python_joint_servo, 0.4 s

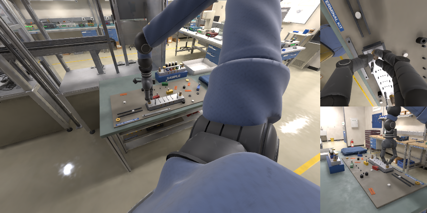R joints -26 131 11 128 -51 16 -163, 561 -453 89, -1 0 -100, 65 -76 0, 3, tips 0 -13 176, 15 11 178, -15 15 177. Torso joints 596. Base. Head -48 44. Camera 109 -68 586, 48 -53 -70, -74 -67 0
arm.servo_j([-0.449, 2.293, 0.184, 2.237, -0.892, 0.285, -2.841])
arm.gripper.move(0.003)
arm.move_thumb(0.000, -0.013, 0.176)
arm.move_index(0.015, 0.011, 0.178)
arm.move_middle(-0.015, 0.015, 0.177)
torso.move(0.596)
base.move(0.000, 0.000, 0.000)
head.move(-0.839, 0.766)

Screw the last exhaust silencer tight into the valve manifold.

arm.servo_j([-0.461, 2.272, 0.216, 2.235, -0.924, 0.277, -2.314])
arm.gripper.move(0.000)
arm.move_thumb(0.000, -0.007, 0.174)
arm.move_index(0.015, 0.006, 0.176)
arm.move_middle(-0.015, 0.011, 0.176)
head.move(-0.838, 0.766)
